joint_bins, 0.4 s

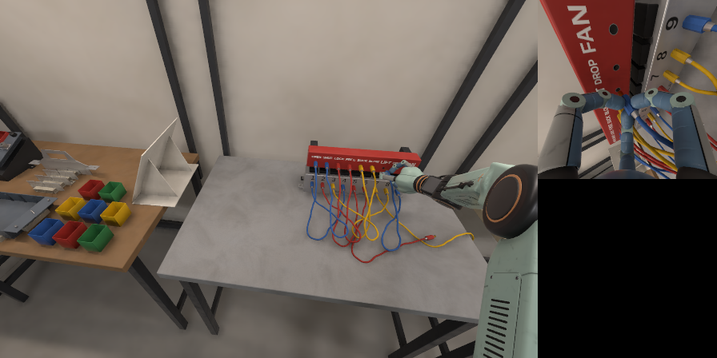R joints 21 47 81 -77 -38 -88, 755 -134 1030, 84 31 -45, -55 45 -71, 12, tips 0 -13 130, 13 7 131, -13 7 131. Torso joints 305. Base. Camera 54 222 1565, 75 11 -66, 14 -99 0

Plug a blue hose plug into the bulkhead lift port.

125 131 123 127 131 131 0 128 128 128 128 128 128 128 128 128 128 128 128 128
